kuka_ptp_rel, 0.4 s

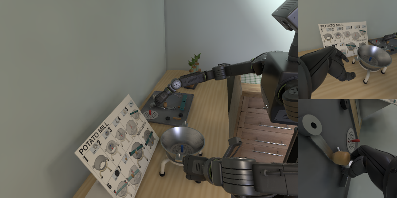R joints 61 35 -71 59 83 -31 -71, 704 -229 839, 56 -23 -80, 33 94 -3, 8, tips 13 25 104, 13 54 105, 6 37 54, -8 34 49, -18 34 44. L joints 66 114 -77 113 143 -45 -12, 368 412 1036, -1 -64 -77, -100 0 0, 23, tips 13 -14 104, 13 -64 105, 5 -36 62, -8 -34 56, -17 -33 50. Torso joints 719. Base. Camera 340 841 1498, 33 -82 -47, -94 -33 -7

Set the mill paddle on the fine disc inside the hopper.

R: PTP_REL {A1 3.43, A2 -0.73, A3 0.42, A4 -1.59, A5 0.60, A6 -6.40, A7 10.24}
R: GRIP(0.0)
R: SET_middle({middle_x 0.1, middle_y 1.0, middle_z -1.1})
R: SET_ring({ring_x 0.1, ring_y 1.2, ring_z -1.0})
R: SET_little({little_x -0.2, little_y 1.2, little_z -1.0})
